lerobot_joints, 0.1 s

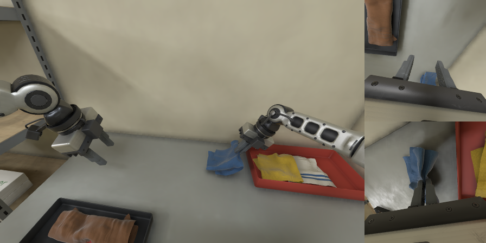R joints 70 48 -75 65 -81 66 26, 577 -283 83, 21 41 -89, -21 -87 -45, 5. L joints 114 52 -114 108 101 -59 -47, 477 174 212, 25 -27 -93, 95 -13 29, 50. Torso joints 417. Base. Head -6 32. Camera 129 -9 513, 85 -8 -52, -10 -100 0
{"right_j1.pos": 69.9, "right_j2.pos": 47.8, "right_j3.pos": -75.1, "right_j4.pos": 65.2, "right_j5.pos": -80.7, "right_j6.pos": 65.9, "right_j7.pos": 25.7, "right_grip.pos": 5, "left_j1.pos": 114.4, "left_j2.pos": 51.7, "left_j3.pos": -114.3, "left_j4.pos": 108.0, "left_j5.pos": 101.0, "left_j6.pos": -59.5, "left_j7.pos": -47.2, "left_grip.pos": 45, "t1.pos": 417.1, "forward.pos": 0.0, "left.pos": 0.0, "turn_left.pos": 0.0, "pan.pos": -5.7, "tilt.pos": 31.6}

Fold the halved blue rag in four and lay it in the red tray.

{"right_j1.pos": 68.7, "right_j2.pos": 49.5, "right_j3.pos": -74.1, "right_j4.pos": 63.9, "right_j5.pos": -78.8, "right_j6.pos": 66.2, "right_j7.pos": 22.1, "right_grip.pos": 4, "left_j1.pos": 114.4, "left_j2.pos": 51.7, "left_j3.pos": -114.3, "left_j4.pos": 108.0, "left_j5.pos": 101.0, "left_j6.pos": -59.5, "left_j7.pos": -47.2, "left_grip.pos": 45, "t1.pos": 417.1, "forward.pos": 0.0, "left.pos": 0.0, "turn_left.pos": 0.0, "pan.pos": -5.7, "tilt.pos": 31.6}
